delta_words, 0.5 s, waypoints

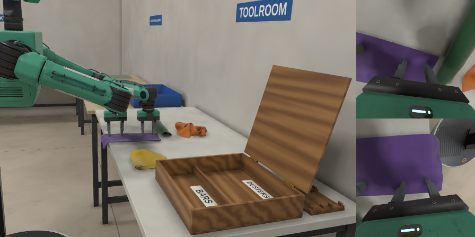R -302 514 1682, 0 100 0, -94 0 -33, 53. L -137 514 1716, 1 100 0, 95 -1 32, 46. Base. Camera 1378, 1 24 97, 100 -4 0

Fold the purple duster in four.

R left 1 down 1 away 1 ccw 4 open 1 L left 3 down 1 away 13 ccw 4 B500500500
